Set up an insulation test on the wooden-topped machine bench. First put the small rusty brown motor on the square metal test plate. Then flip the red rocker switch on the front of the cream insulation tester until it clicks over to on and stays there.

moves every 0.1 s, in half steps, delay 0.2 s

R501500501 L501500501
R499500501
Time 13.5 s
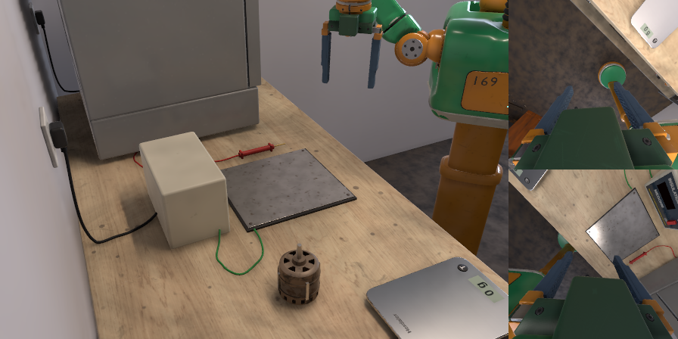C533 R545597476500600500407500537080e551551525 L660597403501600501408500538080e692553438

R492502503497506500500
R478506504490512499500
R463512505486518498500
R449520505484526497500e473542521
R439530504483532495500e464558522
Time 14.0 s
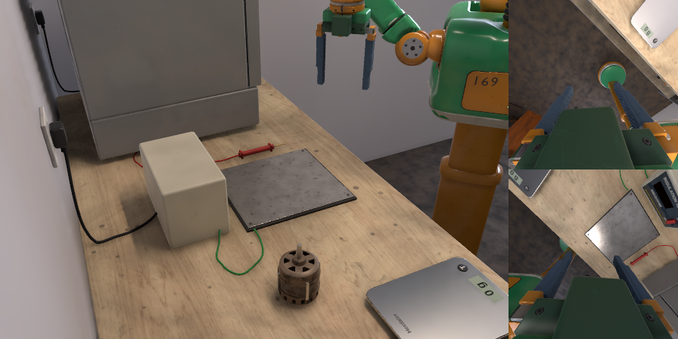C533 R541599476501600493411504545080e549554528 L660597403500600501408500538080e692554438

R433546499483534492500e463568517 L500500503
R434560492483534492500e462576509
R441572479487534491500e460584496
R451582461490530491500e461586478
R466588442494524495500e461586459
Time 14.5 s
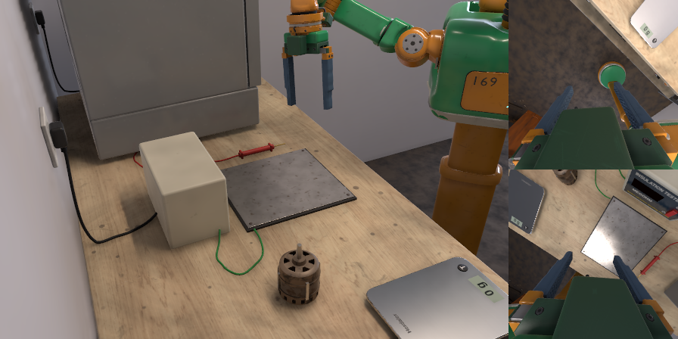C533 R523612473506597475430522568080e538574531 L659597403500600501408500538080e692553438

R479584425499516499500e469582439
R493574407500510506500e474568422
R505560394502504513500e483548409
R513536385500498521500e493530404
R516514385499496528500e502516402
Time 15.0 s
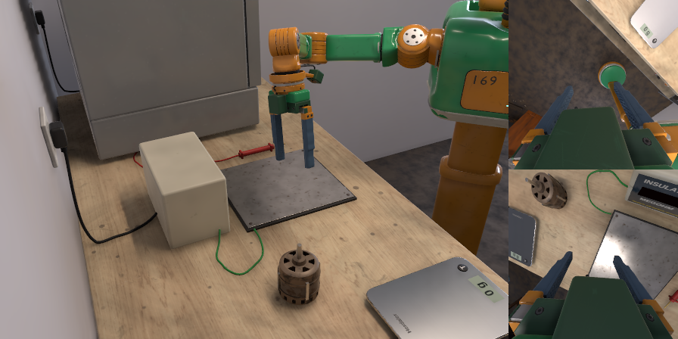C533 R518633451504596473440524576080e530594512 L659597403501600501408500538080e692553439

R519496390496494534500e510502409
R519480399493492537500e515488421
R517468410492492536500e519482428
R513464426490494532500e520480440
R513466441490494526500e516480458
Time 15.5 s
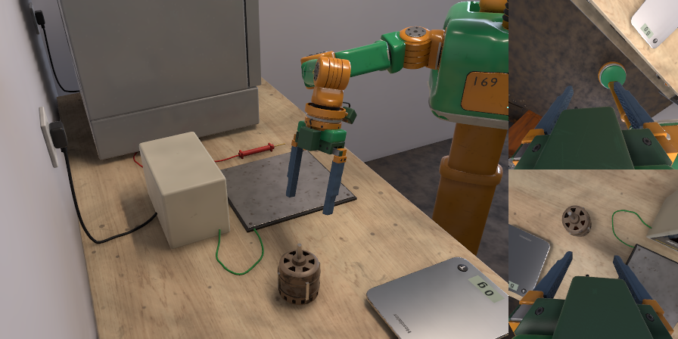C533 R522632422478593470431507572080e534594488 L660597403501600501408500538080e692553439

R509472460491496522500
R506482478494498513500
R503492494
hold
R500500503
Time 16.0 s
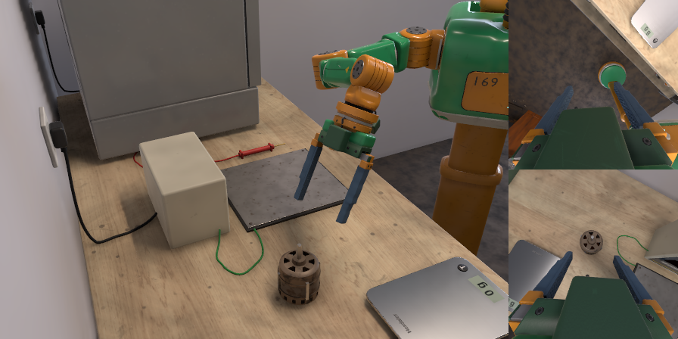C533 R525626412465587465429500570080e537591481 L660597403501600501408500538080e692553439

hold
hold
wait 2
R503498506
hold
hold
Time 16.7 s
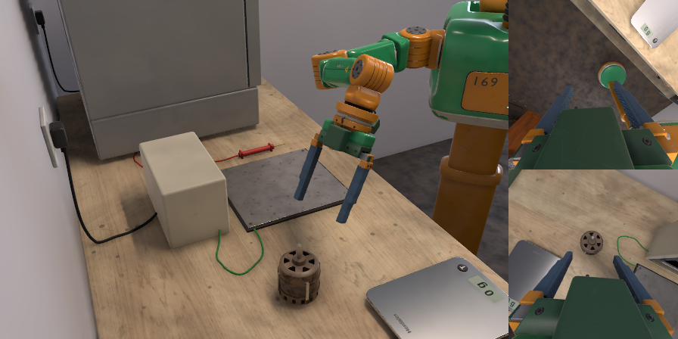C533 R525626412465587464429500570080e537591481 L660597403501600501408500538080e692553439

R501500501
hold
R500508500
R499520499
R496538496
R492560490
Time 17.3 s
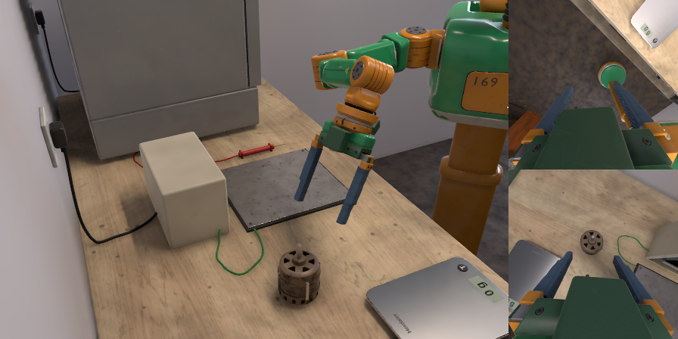C533 R525628412465587465429500570080e537592481 L660597403501600501408500538080e692553439

R491576486
R489582485499498501500
R485574484
R479552478
R475536474
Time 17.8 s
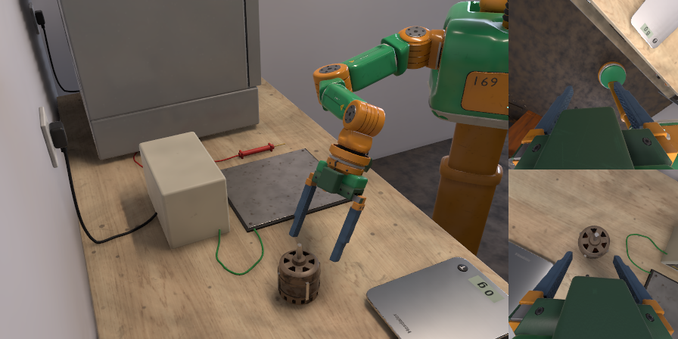C533 R522646408465587465429500570080e538598480 L660597403501600501408500538080e692553439

R473528476
R475522480
R479518481499500501500
R487510488
R496502496
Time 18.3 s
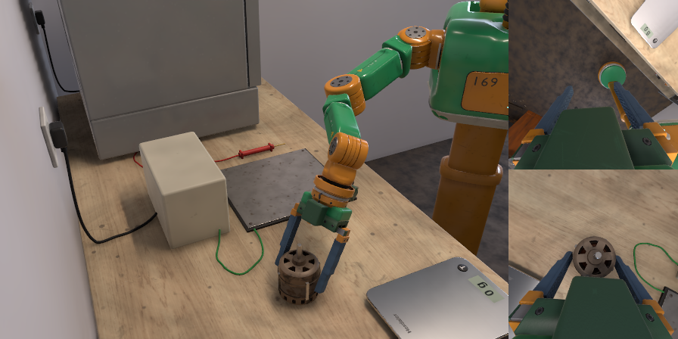C533 R515656400465587465429500570080e544602472 L660597403501600501408500538080e692553439

hold
hold
R500498503500500500460
R500500503500500500460
R503500503500500500460
R503500503500500500490
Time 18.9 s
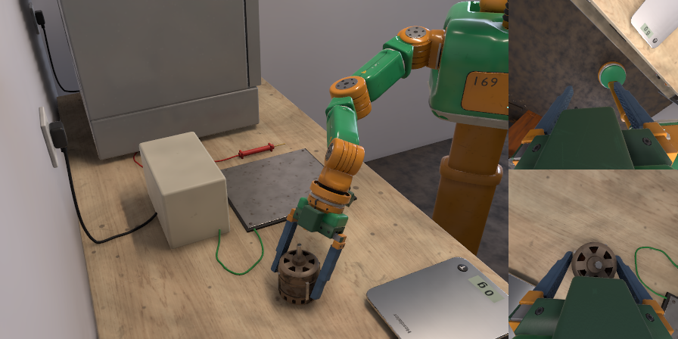C533 R514657399465587465429500570074e546602471 L660597403501600501408500538080e692553439

R503500503500500500490
R503498503500500500490
R503496503
R503486503
R502470504
R504450514
R507436525
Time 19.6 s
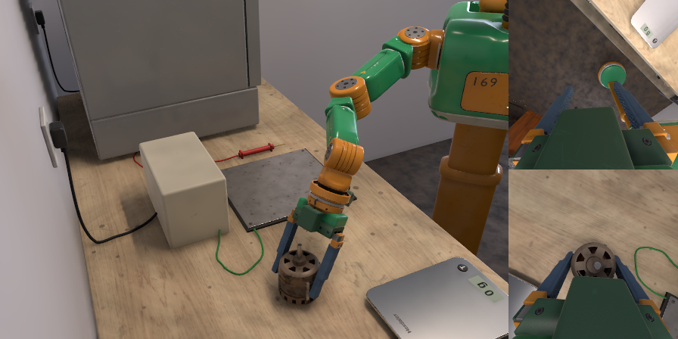C533 R513656399465587465429500570074e545601471 L659598402501600501408500538080e692554439

R504446531
R503468530
R501484517
hold
hold
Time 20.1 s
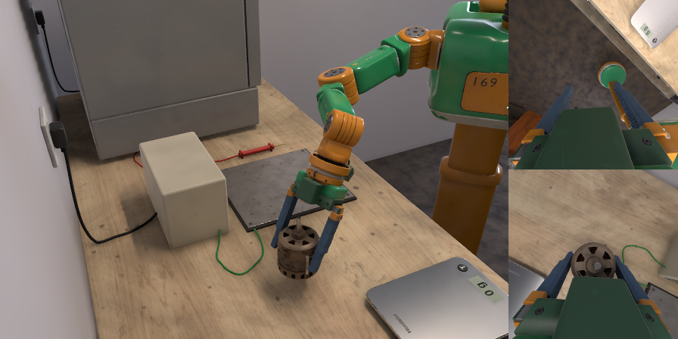C533 R514645404465587464429500570074e540598477 L660597403501600501408500538080e692553439

R506492503
hold
hold
R507492507
R507490507
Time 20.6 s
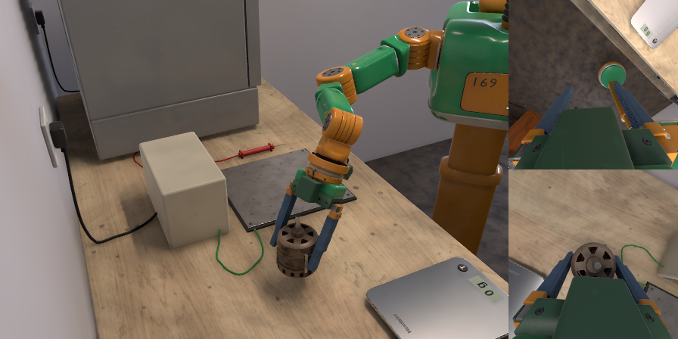C533 R513645405465587465429500570074e540598477 L659597402501600501408500538080e692553439

hold
hold
R505494521499502501500e491494513
R505494542499506501500
R503492571500510500500
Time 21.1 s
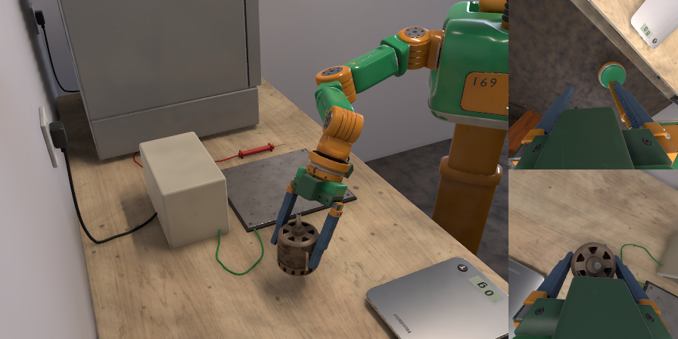C533 R513645405465587465429500570074e539598478 L659597402501600501408500538080e692553439

R502492593501514499500
R499494608501518499500
R498496612501518499500
R498496612501518499500
R498494612501520499500
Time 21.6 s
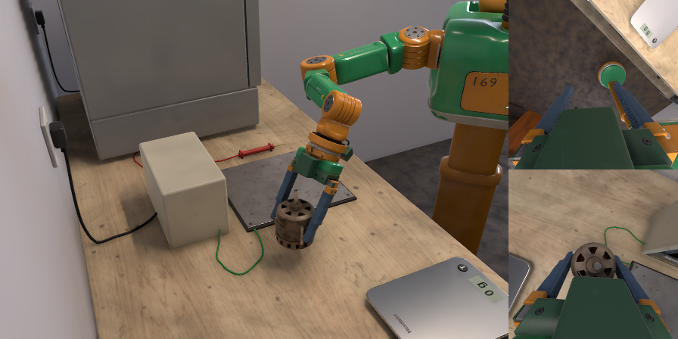C533 R513644425461586468436500577074e532598495 L659597403501600501408500538080e692553439

R500494610503520500500
R500494610503518500500
R500494613503518500500
R498496615501520501500
R500504610501516501500e543464577
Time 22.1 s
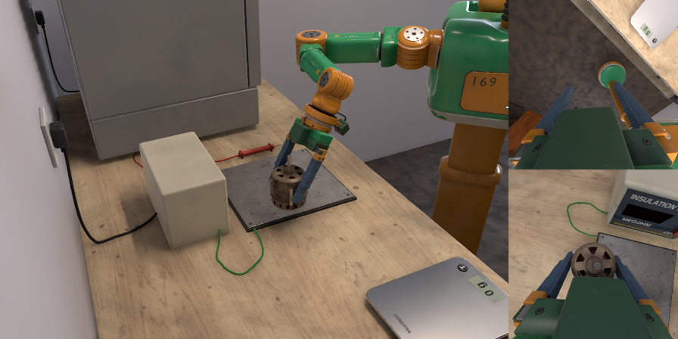C533 R511644454457586474450501586074e532591521 L659597403501600501408500538080e692553439

R500514598503512500500
R503526568
R503532538
R504528517
R505518507
